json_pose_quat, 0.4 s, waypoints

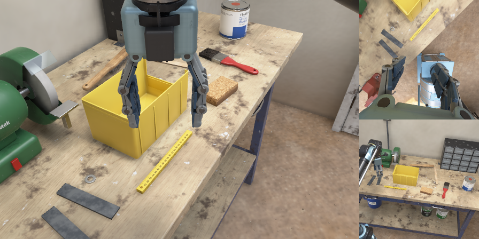R 560 230 266, 0 0 -100, -24 -97 0, 77. Camera 201 296 552, 74 -18 -64, -24 -97 -1
{"arm": {"position": [0.560, 0.230, 0.266], "rotation": [0.001, 0.993, -0.120, -0.002], "gripper": 0.077}}

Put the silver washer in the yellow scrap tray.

{"arm": {"position": [0.631, 0.302, 0.195], "rotation": [-0.002, 0.978, -0.206, 0.001], "gripper": 0.055}}
